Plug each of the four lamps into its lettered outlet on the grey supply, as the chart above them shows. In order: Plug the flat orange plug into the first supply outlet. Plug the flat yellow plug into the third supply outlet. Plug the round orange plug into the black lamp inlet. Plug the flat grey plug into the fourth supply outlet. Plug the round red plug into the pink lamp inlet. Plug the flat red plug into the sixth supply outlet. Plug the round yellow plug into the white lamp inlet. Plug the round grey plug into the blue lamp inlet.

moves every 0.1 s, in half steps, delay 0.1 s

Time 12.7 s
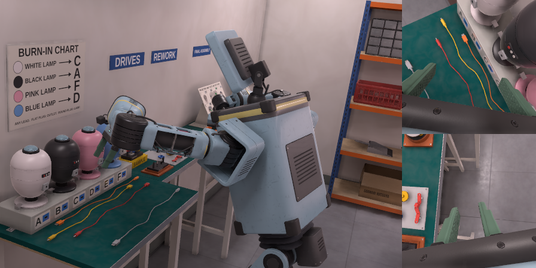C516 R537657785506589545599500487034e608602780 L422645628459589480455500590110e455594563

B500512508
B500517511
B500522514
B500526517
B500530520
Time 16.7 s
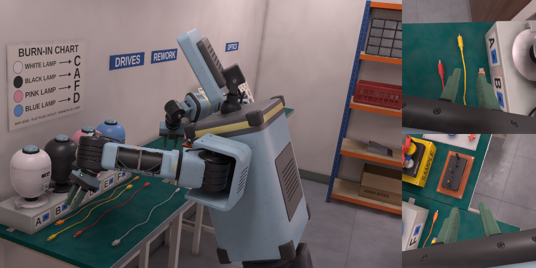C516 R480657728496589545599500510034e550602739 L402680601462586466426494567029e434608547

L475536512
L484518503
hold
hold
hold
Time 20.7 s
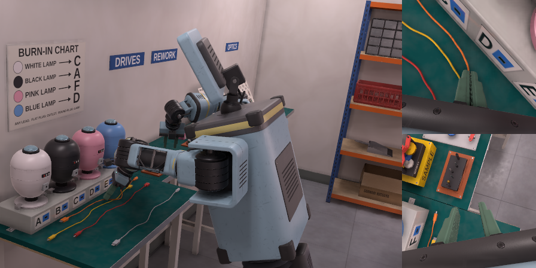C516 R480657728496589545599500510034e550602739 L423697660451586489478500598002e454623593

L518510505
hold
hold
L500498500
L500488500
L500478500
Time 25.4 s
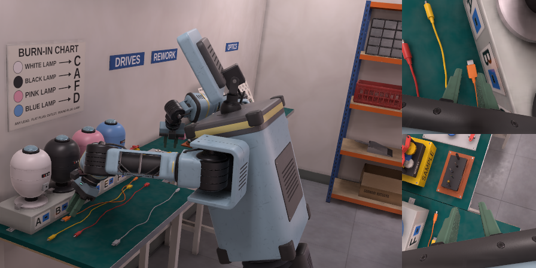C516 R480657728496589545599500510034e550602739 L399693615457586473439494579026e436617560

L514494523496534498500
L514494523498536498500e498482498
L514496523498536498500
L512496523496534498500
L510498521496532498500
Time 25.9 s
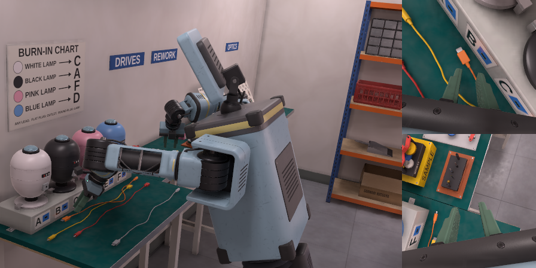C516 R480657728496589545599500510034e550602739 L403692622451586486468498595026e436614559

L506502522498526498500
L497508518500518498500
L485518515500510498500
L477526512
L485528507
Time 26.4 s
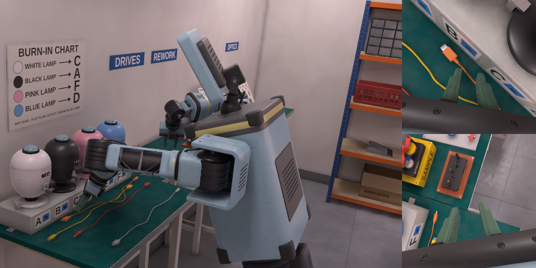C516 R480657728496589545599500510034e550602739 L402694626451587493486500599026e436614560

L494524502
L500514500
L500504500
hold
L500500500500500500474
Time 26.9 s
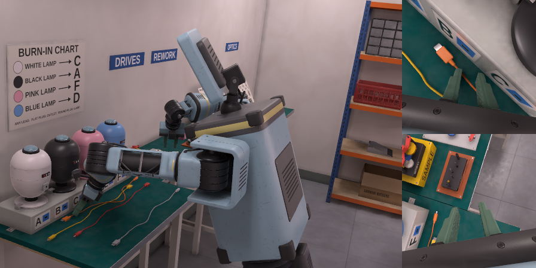C516 R480657728496589545599500510034e550602739 L400698627451587493486500599026e437618562

hold
hold
hold
hold
hold
L508494497500494502500
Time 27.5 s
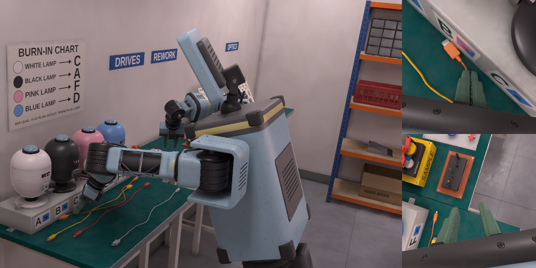C516 R480657728496589545599500510034e550602739 L400698627451587493486500599002e437618562

L517490493500488502500
L527490488500480500500
L533490483500476500500
L537496483500474500500
L539500485500476498500
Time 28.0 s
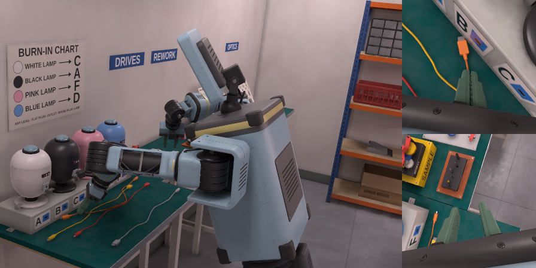C516 R480657728496589545599500510034e550602739 L406696625451586487473499596002e437617562

L531506487498482498500
L521506490498486500519
L512504495500492500500
hold
hold
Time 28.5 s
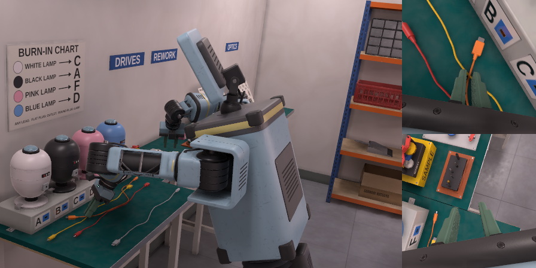C516 R480657728496589545599500510034e550602739 L413697622454586479458500591018e437618563

L500498500
L498482500500502500500
L492468499500506500515
L471474494500508500500
L455494488500510500500
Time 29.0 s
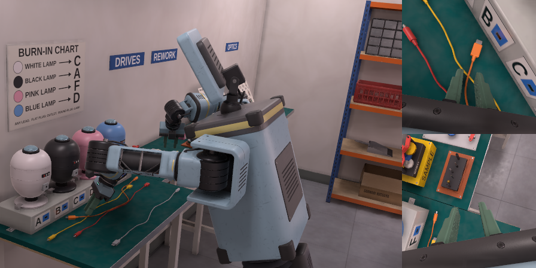C516 R480657728496589545599500510034e550602739 L412693622454586480460500592023e437615562

L451504488500508500500
L459506491500506500500
L478504496
hold
hold
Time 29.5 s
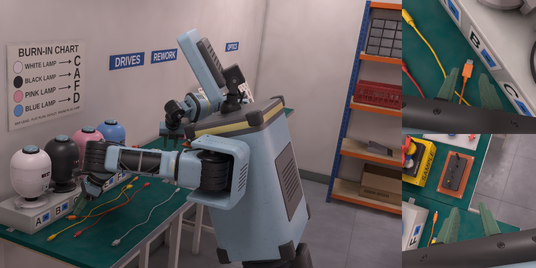C516 R480657728496589545599500510034e550602739 L402693619453587483465500594036e436615558

L494506497500504500500
L487512491500508500500
L487516491500506500500
L492518495500504500500
L498518500
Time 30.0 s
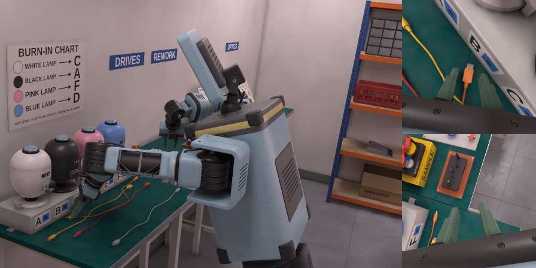C516 R480657728496589545599500510034e550602739 L400695618452587485469500595036e436616557

L500516500
L500510500
L500504500
hold
L500500500500500500465
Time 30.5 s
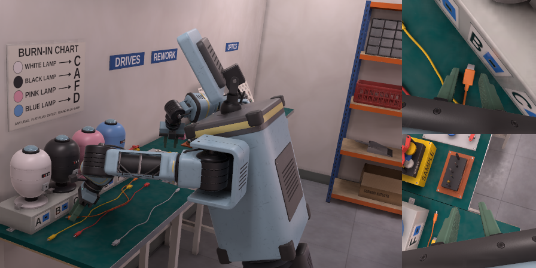C516 R480657728496589545599500510034e550602739 L399699618452587485470500595035e436618557

hold
hold
hold
hold
hold
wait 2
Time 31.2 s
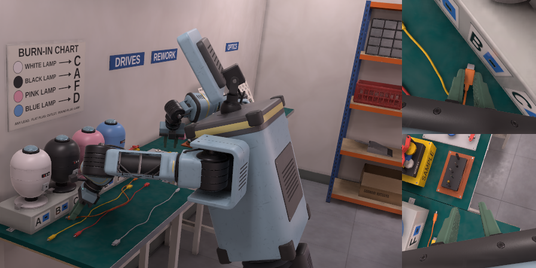C516 R480657728496589545599500510034e550602739 L400699618452587485470500595016e436618557

L502488500500506500500
L506474498500514500500
L507460489500522500500
L508456477500528500500
L505462463500530500500
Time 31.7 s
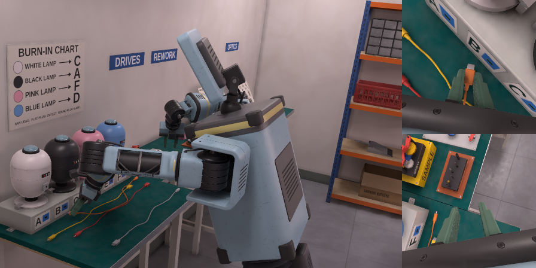C516 R480657728496589545599500510034e550602739 L401692616450586491482500598016e435614553

L500474452500532500500
L495486440500534500500
L495494434500532500500
L491498437498532500500e511484417
L487500445498534500500e514486427
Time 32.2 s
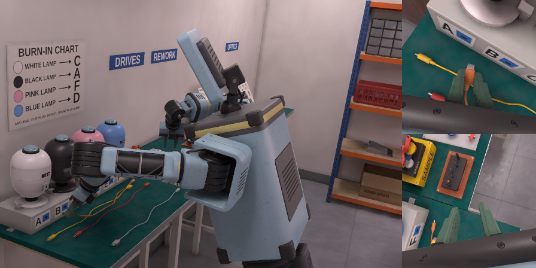C516 R480657728496589545599500510034e550602739 L400687601450586507513500599016e435607531

L477508464500532500500e512494447
L468512479500528500500
L467512495500520500500
L474508506500514500500
L486506505
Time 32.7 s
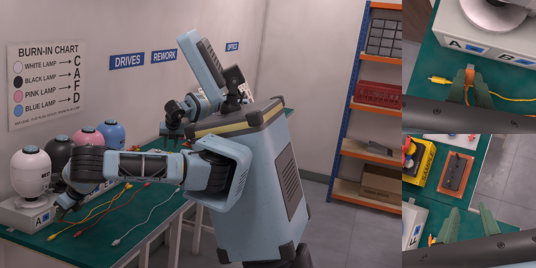C516 R480657728496589545599500510034e550602739 L394689595453586519537500593016e437606518

L494502502500502502500
hold
hold
hold
hold
hold
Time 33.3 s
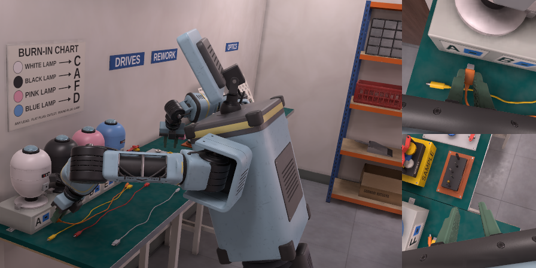C516 R480657728496589545599500510034e550602739 L392690595453586520539500592016e437606519

hold
L494500502
L486502503500502498500
L484502505
L486502505
L488500503
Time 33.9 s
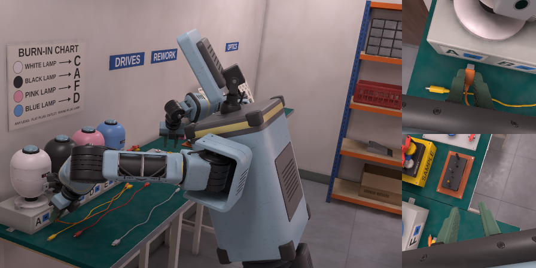C516 R480657728496589545599500510034e550602739 L390690596454586520540500592016e437606520

L488500503
L488500505
L488500505
L486500505
L485500507
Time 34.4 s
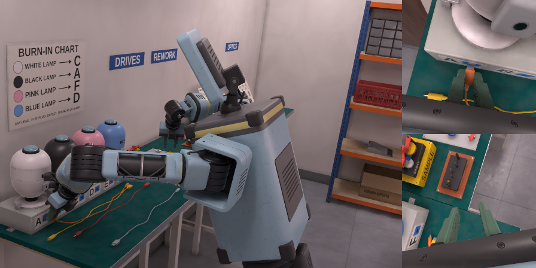C516 R480657728496589545599500510034e550602739 L387690597454586520540500592016e436607522

L481500508
L479500508
L479500508
hold
hold
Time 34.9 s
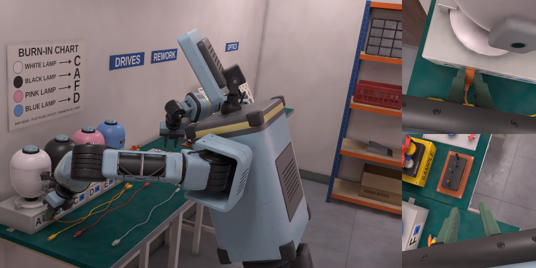C516 R480657728496589545599500510034e550602739 L385690598455587519540500592016e436607524

L492498503
L496500502
L500500500
L504500500
hold
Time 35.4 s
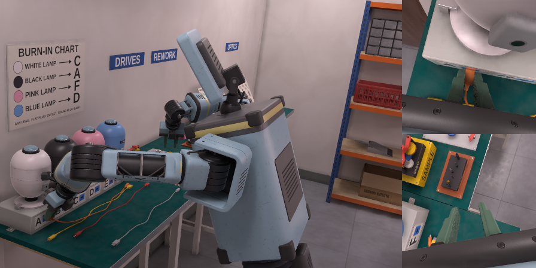C516 R480657728496589545599500510034e550602739 L385690598454586520540500592016e436607524

hold
hold
L504498500500500498518
hold
hold
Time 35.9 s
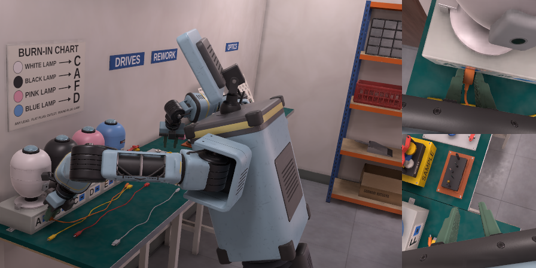C516 R480657728496589545599500510034e550602739 L385690598454586520540500592027e436607523

hold
R491506493 L506492496
R480514482500502500500 L517476491
R463522465502506500500 L527460484500498500500
R448534448502510500500 L534450475500492500500
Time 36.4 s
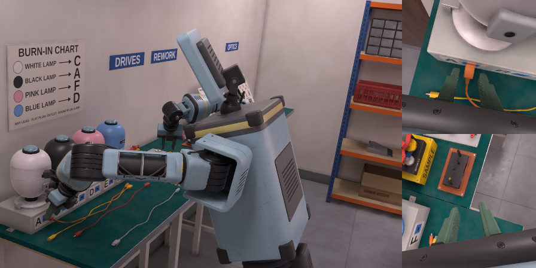C516 R477659725496589546600500509034e547602739 L388686597454586520540500592034e436605521

R435542437504510500500 L531448467500482500500e513466467
R430544433504510502500 L527450464500472498500e512468475
R430544433502510502500 L523454460500464496500e510474481
R430546433502510500500 L521456456500462498500e512476477
R433548439502510500500 L520460450500462498500
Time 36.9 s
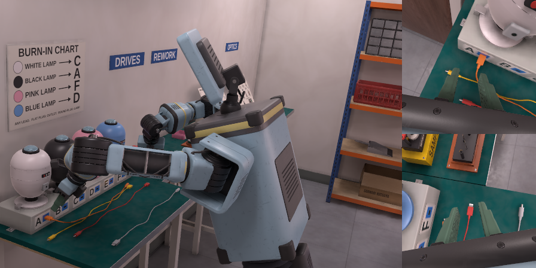C516 R459670708501588548600500499034e522606729 L396673587451587509517500598034e440598513

R435552445504510502500 L522462444500462498500
R443556463 L522466444500462498500
R450560482500502502500 L522472446500462496500
R464556499 L520478450500462496500
R474548506 L520480450500462498500
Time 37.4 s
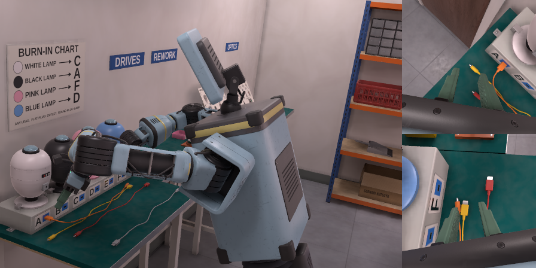C516 R444685698504587550600500492034e503615713 L402664572453588492482499598034e444594505

R485530507 L520480448500462498500
R494514504 L522482444500462498500
R498502500 L522484446500464498500e514494477
Re502498500 L522486446500464498500e516492475
L520488452500470498500
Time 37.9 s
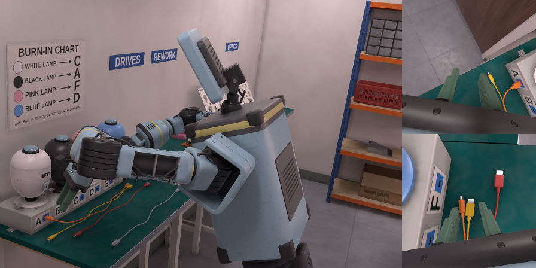C516 R441691699504587550600500492034e501619710 L407659558460589477449499586034e448593499

L513492465500478498500
L506494479500486498500
hold
hold
L500500502
hold
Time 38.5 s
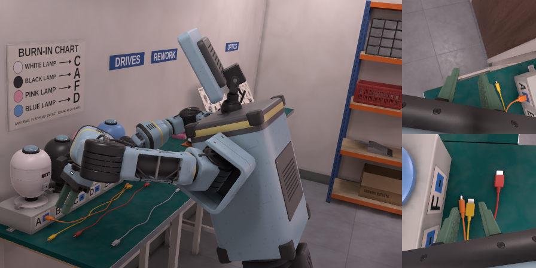C516 R441691699504587550600500492034e501619710 L410657551465589471437500578034e450592494

R499498492500502500486
R496498478500506500500
R491498459500512500500
R487498439500518500500
R486500431500520500500
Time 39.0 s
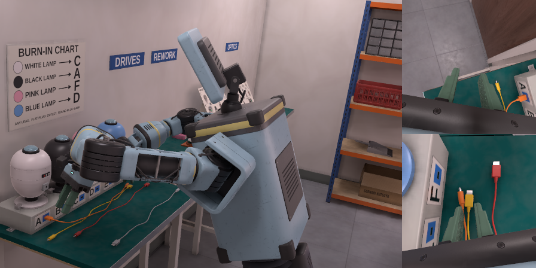C516 R440691692507587549599500486020e499620707 L410657551465589471437500578034e450592495

R486506433502520500500
R487510437500518500500
R487514441500518500500
R490516451500516500500
R493514460500510500500
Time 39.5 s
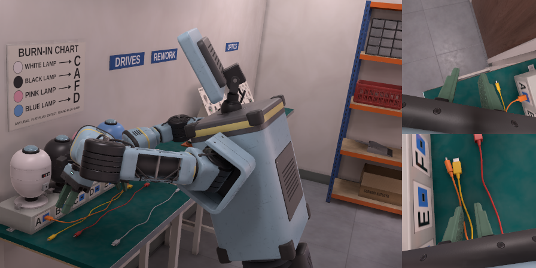C516 R436693675516587548595500468020e490624691 L410657551465589471437500578034e450592495

R494508476500506500500
R497504490
hold
R500500500
hold
R500504500500502500500
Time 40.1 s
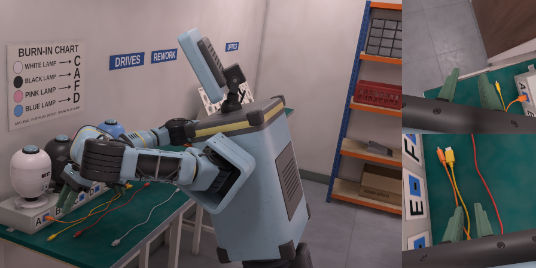C516 R435695671518586547593500464020e488626684 L410657551465589471437500578034e450592495

R500512500500506500500
R502518500500506500500
R502518500
R500514500
hold
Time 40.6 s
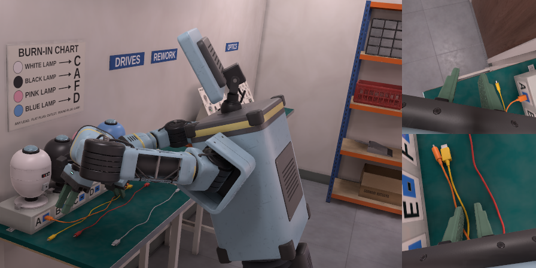C516 R436698670520586546592500461020e488628683 L410657551465589471437500578034e450592495

L500500500
R500504500500500500480
hold
hold
hold
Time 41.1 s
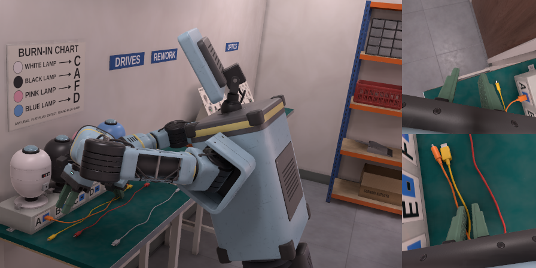C516 R435698671519586547592501461005e488628682 L410657551465589471437500578034e450592495

hold
hold
R502490498498492498500
R500476494498484498522
R490470479500476500500
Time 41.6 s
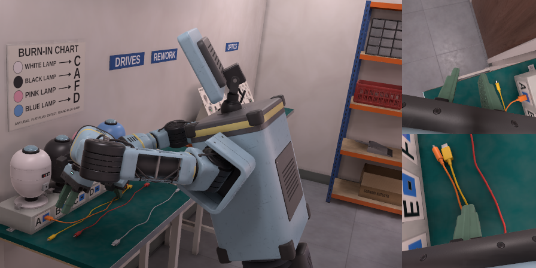C516 R435697670518586547593500463000e488627683 L410657551465589471437500578034e450592495

R485478459500472500500
R479488442500468500500
R477496438500468500500
R477502442500472500500
R480504449500476500500
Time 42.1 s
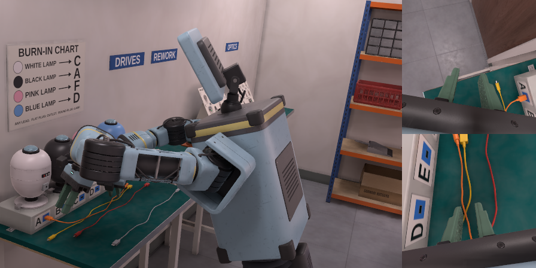C516 R431693659505587550599500489022e486624678 L410657551465589471437500578034e450592495

R489514465500484500500
R495522482500492500500
R498528494
R498526498
R500516500
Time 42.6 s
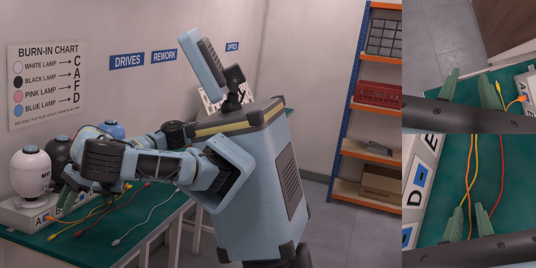C516 R428697651499586550600500502022e485626671 L410657551465589471437500578034e450592495

hold
hold
R500502500500500500478
hold
hold
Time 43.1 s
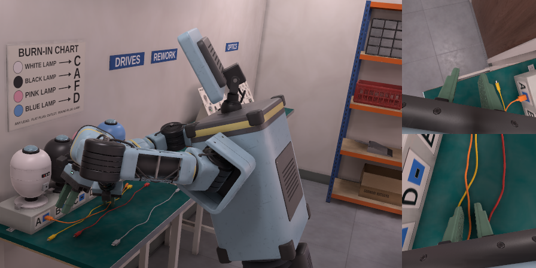C516 R428699651499586550600500502013e485627670 L410657551465589471437500578034e450592495

hold
R498502502
hold
hold
R496500494500494500500
R493496485500488500500
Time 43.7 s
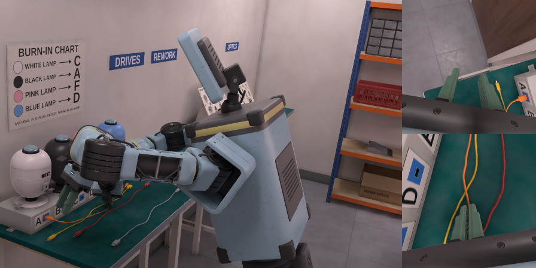C516 R428699651499587550600500502002e485627670 L410657551465589471437500578034e450592495

R488490471500482500500
R485488463500476500500
R485492461500476500500
R487498465500478500500
R485502465500478502500
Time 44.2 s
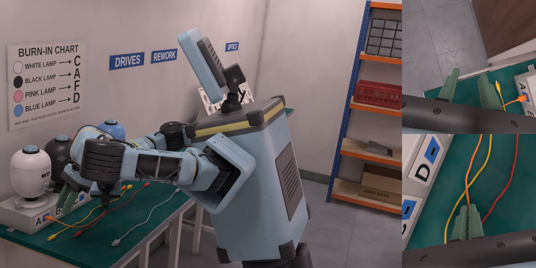C516 R425697643491587549598500519002e484626666 L410657551465589471437500578034e450592495

R485506467500480502500
R490506471500484500500
R492506481500488500518
R497504490
R500502496500498500500
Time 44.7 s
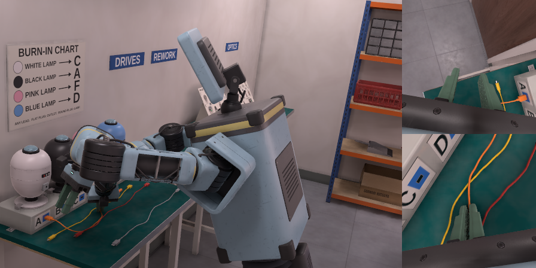C516 R422698635482586547594500535011e484626661 L410657551465589471437500578034e450592495

hold
R500498500
R502480502500504500500
R503462510500508500515
R511458535500512500500
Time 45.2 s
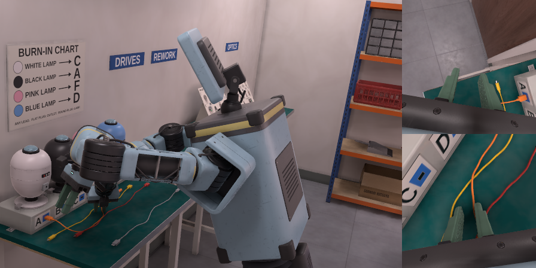C516 R422697635482586547594500535020e484625661 L410657551465589471437500578034e450592495

R521466562498518500500
R529480588500520500500
R534494600500518498500
R535500604500518498500
R535500604500518500500
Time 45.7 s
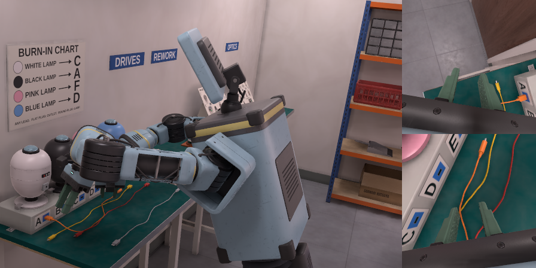C516 R428689653489586549598500521035e486620679 L410657551465589471437500578034e450592495

R534500602500518500500
R532500602500520498500
R530504598500518498500
R526508592500516500500
R519512583500514500500
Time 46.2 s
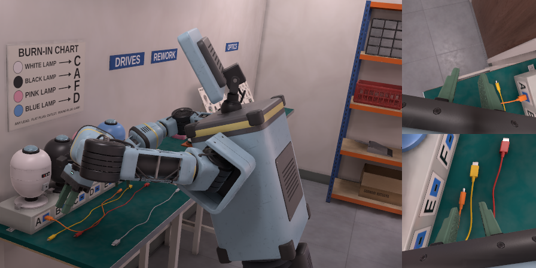C516 R437689681498587550600500503035e494618700 L410657551465589471437500578034e450592495

R514516575500514500500
R511516557500510500500
R507514542500508500500
R504508522
hold
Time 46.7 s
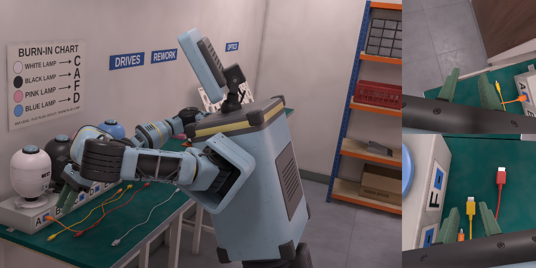C516 R441693699503587550600500492035e501619709 L410657551465589471437500578034e450592495

hold
hold
R500510498502502500500
R500520498502504500500
R500526498500504498500
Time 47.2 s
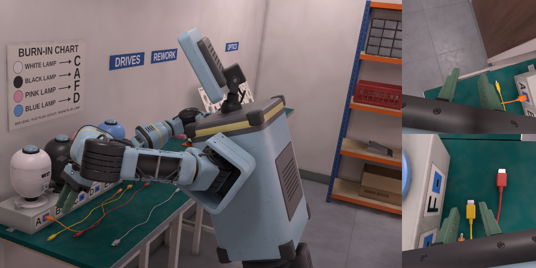C516 R441695699504586550600500491035e501620709 L410657551465589471437500578034e450592495

R500520500500504500500
R500512500
hold
hold
R500500498500500500465
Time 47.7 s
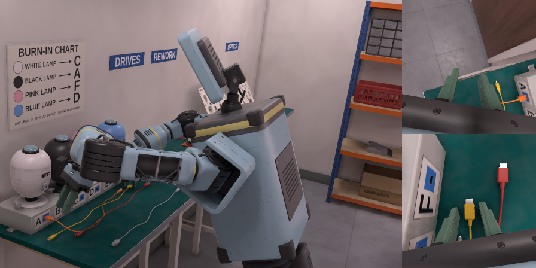C516 R441699699506586550599500489035e500623707 L410657551465589471437500578034e450592495

hold
R500500500
hold
hold
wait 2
R504488498500494500500
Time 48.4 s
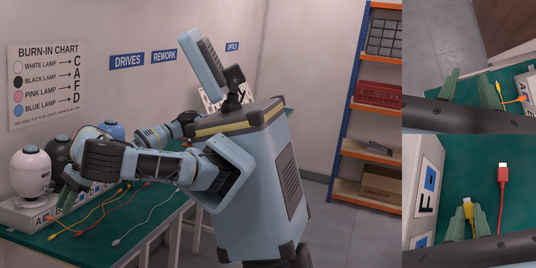C516 R441698699506586550599500489016e500622707 L410657551465589471437500578034e450592495

R507472493500486500500
R509458483500476500500
R508452473500470498500
R503456458500468498500
R495466444500466500500
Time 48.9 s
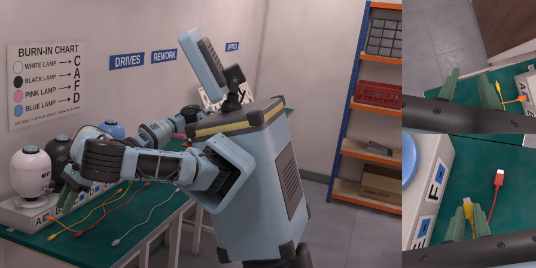C516 R442689695496586550600500508016e502617711 L410657551465589471437500578034e450592495

R488476433500464500500
R484482423500464500500
R479488419500466500500
R475492418500466500500
R471496420500464500500
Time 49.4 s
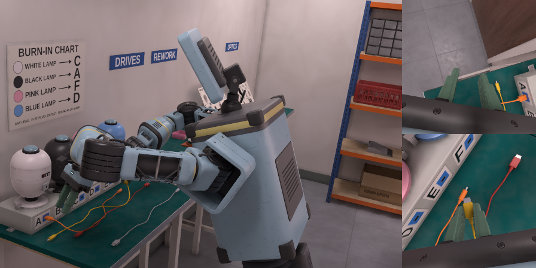C516 R439684675480586546592500540016e498613706 L410657551465589471437500578034e450592495

R468498424500464500500
R466502427500464500500
R464506427500464500500
R462508427500464502500
R460510427498464502500
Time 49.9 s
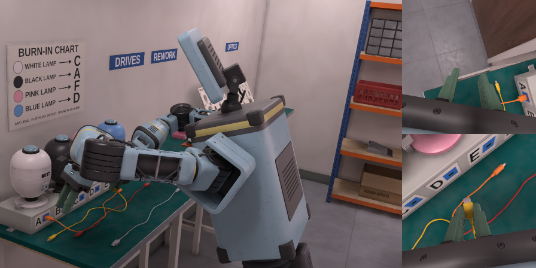C516 R429684655466586537573499568016e491613695 L410657551465589471437500578034e450592495

R460512433500464500500
R459512443500466500500
R455514460500468500500
R452518476500470502500
R459516493500476502500
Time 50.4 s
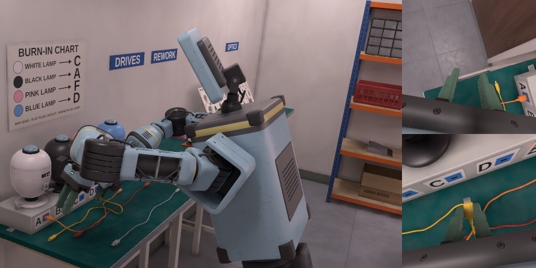C516 R418688639456586525548499588016e487616684 L410657551465589471437500578034e450592495

R470512504500484500500
R484506505498492500500
hold
hold
hold
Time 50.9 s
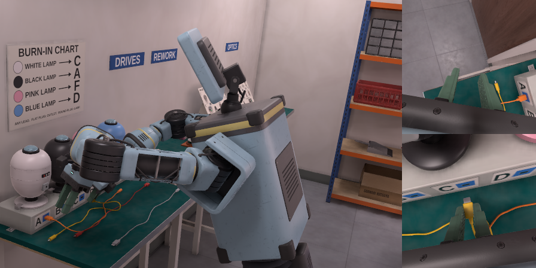C516 R412690640453586519539500592016e487618683 L410657551465589471437500578034e450592495

R493500507
R485502511500502500500
R483502509
R483500509500502500500
R487500507
